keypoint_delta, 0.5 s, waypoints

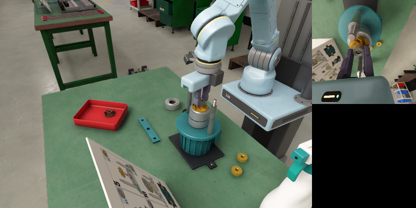R 132 342 508, 1 100 0, 79 -1 61, 23. Camera 1364, -1 58 81, 100 2 0

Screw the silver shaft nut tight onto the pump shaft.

R501500488515500533484500464
